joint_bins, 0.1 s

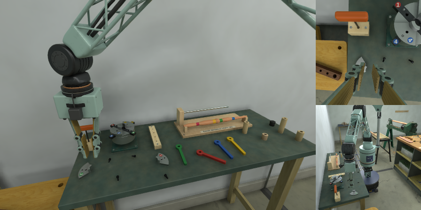R joints 26 46 79 0 50 70, 868 -414 945, 6 -4 -100, -99 10 -7, 24. Torso joints 75. Base. Camera 699 93 1325, -17 -90 -40, -98 21 -4

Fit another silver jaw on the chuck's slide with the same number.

127 131 123 129 134 134 35 128 128 128 128
